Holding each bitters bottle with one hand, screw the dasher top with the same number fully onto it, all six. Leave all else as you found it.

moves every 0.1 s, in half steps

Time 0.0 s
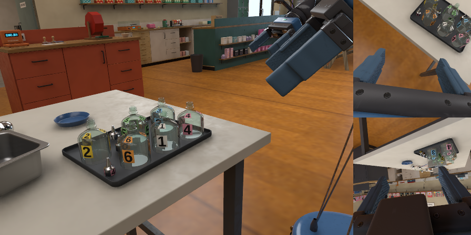C520 R564524470422558476531504405094e688480467 L531517338434572522528497596094e636493367

hold
B500501499
B500505496
B501509491
B502514486
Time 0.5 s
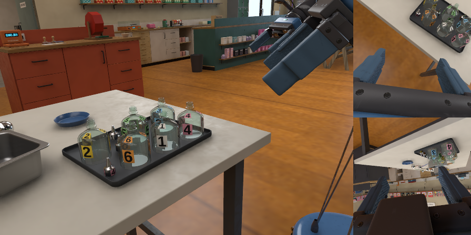C520 R565524470421558477530503405094e688480465 L530517339434572523530497595094e635493365

B502518482
L499502496 B502523478
B502527474
B503531469
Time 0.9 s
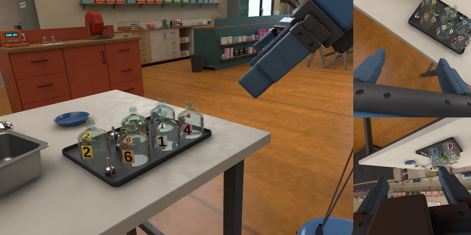C520 R567524466420558483524504403094e690480453 L523517337436572527536497593094e630493357

B504535465
B505539462
B505542459
B505545456
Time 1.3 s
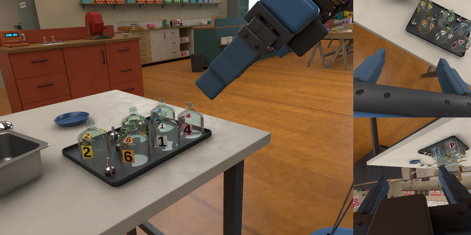C520 R570524460419558492512504401094e690480433 L512517337439572534547497588094e620493345

B506548453
B507550450
B507553447
B507555446
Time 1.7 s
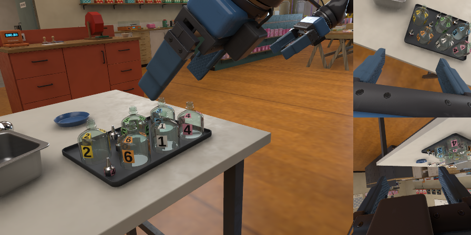C520 R572524451418558505497504400094e687480406 L496517339445572543560497580094e604493330

B507557444
B507558443
B508559442
B508560441
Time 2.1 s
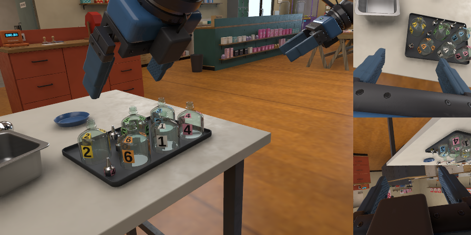C520 R574524441420558519479504402094e679480377 L479517344454572552573497569094e584493316

B508560440
B508560440
B508559441
B508559442
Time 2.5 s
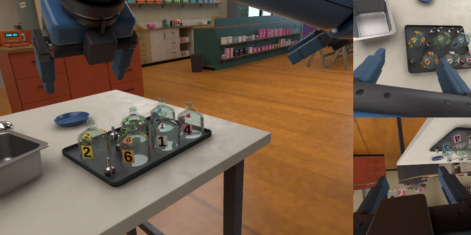C520 R573524430425558533462504408094e665480348 L462517352464572560584497554094e560493305

B508558443
B507557444
B507555445
B507553447
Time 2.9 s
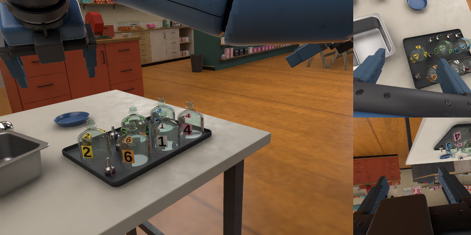C520 R571524420432558546446504416094e647480323 L448517363475572565592497538094e536493300

B507550450
B506548453
B505545456
B504542459
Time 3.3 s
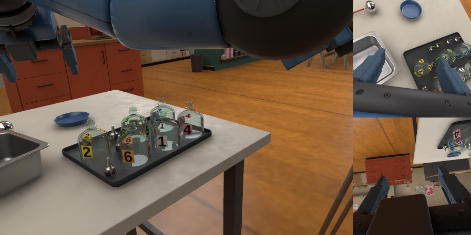C520 R567524412440558555434504425094e629480305 L438517374485572568597497524094e516493298

B504538462
B504534466
B504530470
B503527474
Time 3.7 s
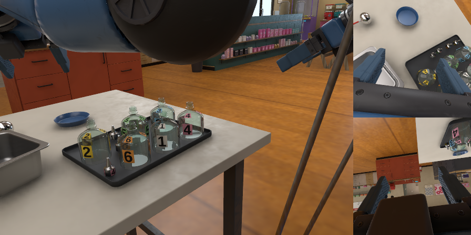C520 R564524407446558562427504432094e614480294 L431517382493572569599497514094e501493299

B502523478
B501518482
B501514486
B501509491
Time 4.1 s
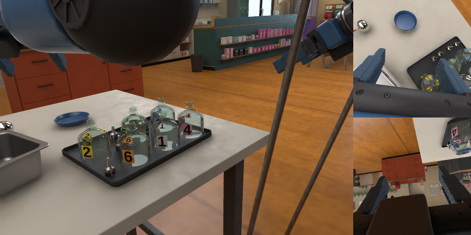C520 R562524404450558565423504437094e605480288 L428517388497572570600497508094e493493300

B500504496
hold
hold
hold
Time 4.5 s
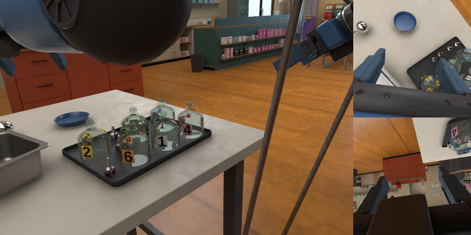C520 R563524404450558565422504437094e604480287 L428517388497572570600497507094e492493300

hold
hold
R465504490515474481478 L517520494482506504460
R431508482529448461500 L539540490465512507460
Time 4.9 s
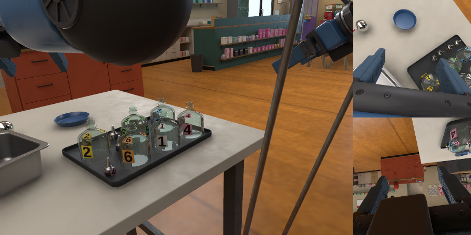C520 R559525403449558563428511432094e607481288 L429519387498575566600498506094e492493300

R411512478540434454500 L549546488456514508460
R400512477547426451500 L551548488454514506500
R395514473553420449500 L551550488454516506500
R392512472554420453500 L546550487455518504460
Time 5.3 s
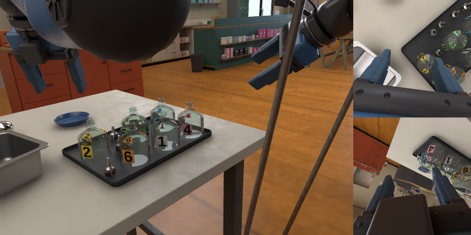C520 R539528398439559553484557419072e619484301 L441530385498593537600505494069e491493303

R392512472557420456500 L546548485456516501464
R394514471560418459500 L544544488460516500500
R394514471562418463500 L539538490464514499500
R394512471563420467500 L531530492472512498500
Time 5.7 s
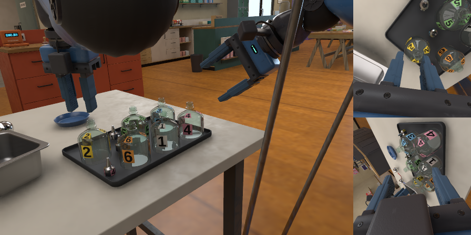C520 R515531392429559539546581463072e616489316 L450540382500600507598502481033e489492309

R394512471566420470500 L517516494485506499500
R397512472569420473500
R395512473571420479500 L500500500500500500500
R394512471572422483500
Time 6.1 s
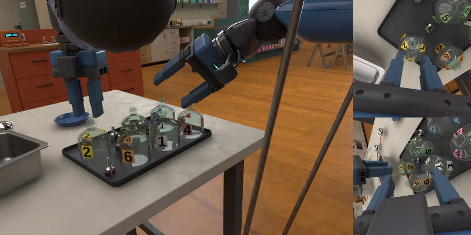C520 R491534386422557525562568539072e604492328 L452542381500600500598500478033e488492311

R397512472574424487500
R400514476572426489500 L500498500
R413522486565434494500
R429526494556444499500
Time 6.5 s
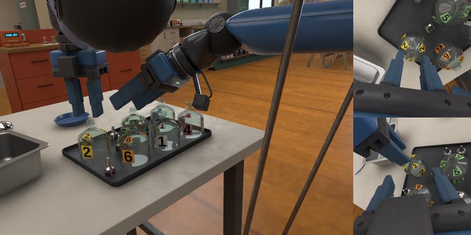C520 R470538381417554510529526592072e588492338 L452542381500600500598500478033e488492311

R445526499546456500500
R459522503536468501500
R478512503519482500500
hold
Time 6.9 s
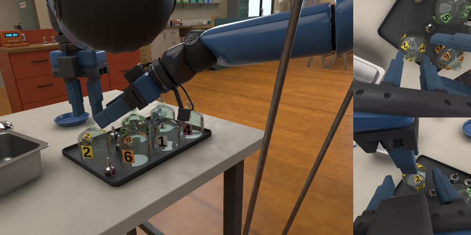C520 R460543381415553503504500600072e578490343 L452542381500600500598500478033e488492311

R502500499
R502500499500500500500
hold
hold
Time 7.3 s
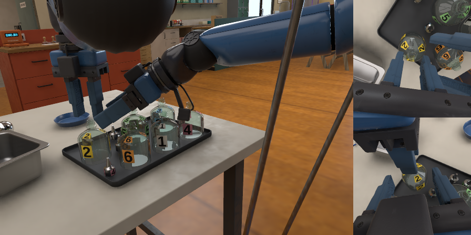C520 R460543381415553503504500600072e578490343 L452542381500600500598500478033e488492311

L500512500
L502524499
L502526499
L500520500500500500468
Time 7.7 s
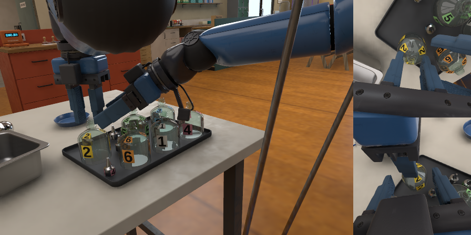C520 R460543381415553503504500600072e578490343 L452546381500600500598500478033e489492310

L500512500
hold
hold
hold
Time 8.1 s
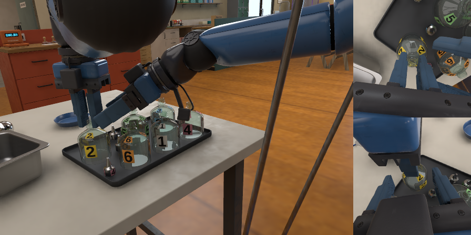C520 R460543381415553503504500600072e578490343 L452548381500600500598500478021e489492310

hold
R497502499 L502496499
R484512501 L500482500
R470520503 L500470500
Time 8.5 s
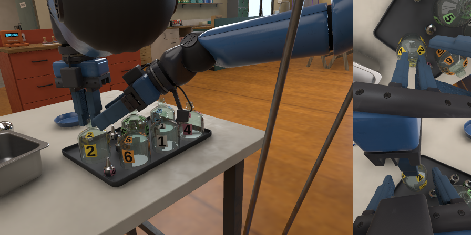C520 R459544381415553503504500600072e576490344 L453546381500600500598500478017e489492310

R467520502 L500464500
R471518501 L500466500
R475516502 L500478500
R481512500500500500460
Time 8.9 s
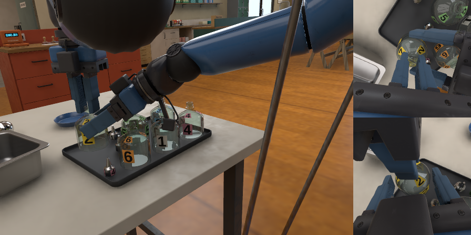C520 R452548382415553503504500600072e568487347 L452540381500600500598500478017e488492311

R489506499500500500460
R498500501500500500460 L500498500
R502500499
hold
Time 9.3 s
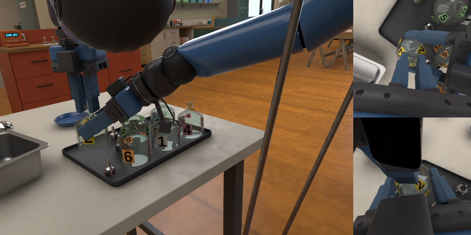C520 R451549382415552503504500600064e567486348 L452540381500600500598500478017e488492311

R500500500500500500490
R500500500500500500490 L500500500500500500514
R500500500500500500490
hold
hold
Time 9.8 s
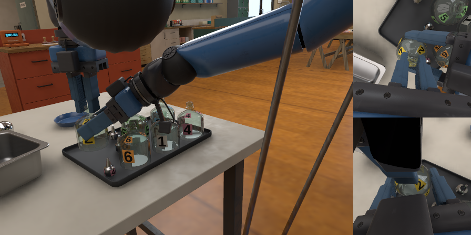C520 R451549382415553503504500600064e566486348 L452540382500600500598500478026e488492311

hold
hold
L502494499500504500500
L504464505501526502500
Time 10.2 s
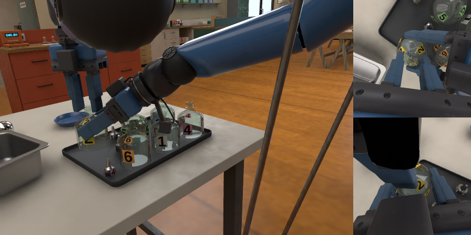C520 R451549382415553503504500600064e566486348 L453538382500600500597500474031e488492311

L509438516503550503500
L527448550503566503500
L547474586501576504500
L557492604500582506500
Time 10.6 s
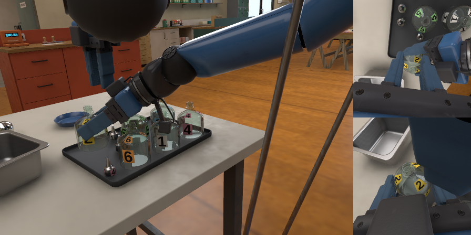C520 R451549382415553503504500600064e566486348 L460529395497600502570504429031e487490319

L557498606500582506500
L557498604502580506500
L557500604502580506500
L557502604500580506500
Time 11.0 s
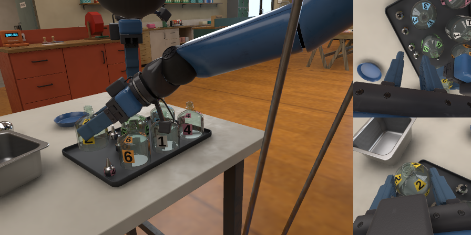C520 R451549382415553503504500600064e566486348 L473529418495600505515505401031e488484335

L555510598501580508500
L540544573501580508500
L524582543501578508500
L510592518500570506500
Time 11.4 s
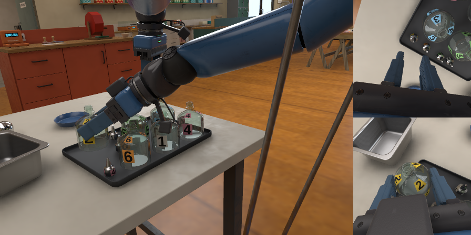C520 R451549382415553503504500600064e566486348 L481542432492599508456503410031e491478348

L501586502498560507500
L497570497500548506500
L497554497502536506500
L499530498501520504500
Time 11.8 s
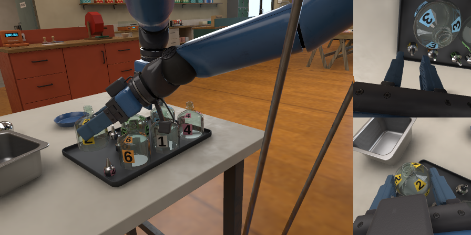C520 R451549382415553503504500600064e566486348 L480556432490599510429500430031e491477349

hold
hold
hold
L497514499
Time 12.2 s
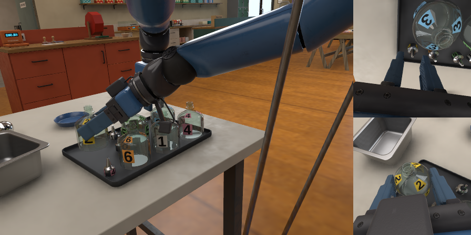C520 R451549382415553503504500600064e566486348 L480556432490599510428500430031e492477349

L498528501
L500528500
L500522500500500500469
hold
